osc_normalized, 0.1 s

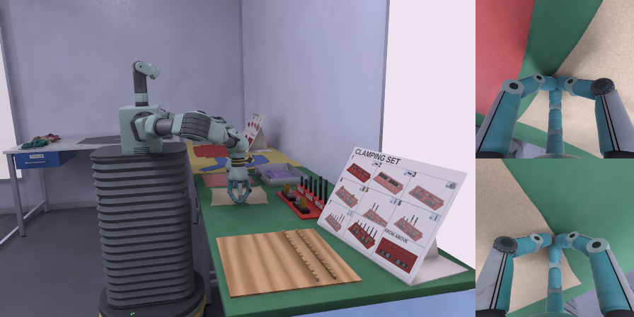R 417 -363 13, -1 -12 -99, -91 -42 6, 5, tips 0 -13 143, 8 5 143, -8 4 142. L 441 -129 12, 2 12 -99, 82 -57 -5, 0, tips 0 10 141, 6 -2 140, -6 -2 140. Base. Camera 175 -1733 486, 17 96 -20, 98 -18 -3

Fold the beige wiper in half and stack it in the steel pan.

[0.003, 0.003, 0.001, 0.000, 0.000, 0.000, 0.97, 0.000, -0.013, 0.005, 0.016, 0.006, 0.010, -0.017, 0.012, 0.012, 0.000, 0.000, 0.000, 0.000, 0.000, 0.000, 0.70, 0.000, 0.000, 0.000, 0.000, 0.000, 0.000, 0.000, 0.000, 0.000, 0.000, 0.000, 0.000]
